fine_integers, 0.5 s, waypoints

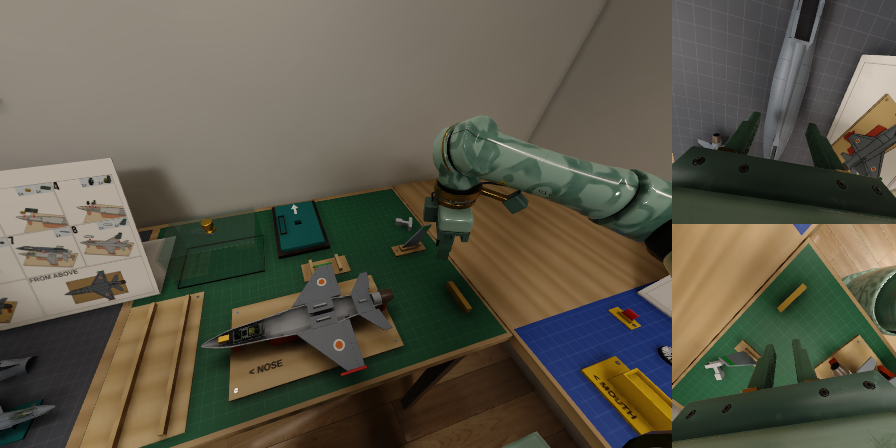R 432 -317 926, -7 -11 -99, -86 51 0, 24. L 479 596 853, 1 0 -100, 100 -1 1, 64. Base. Camera 185 -23 1287, 70 -20 -68, -28 -96 0
43190,-31747,92605,15027,-26277,916,2421,47938,59572,85256,22284,22080,109,6401,0,0,0

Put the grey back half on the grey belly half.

48055,-32511,92583,22015,-22486,13,2421,47941,59567,85259,22284,22082,112,6400,-3,-7,1
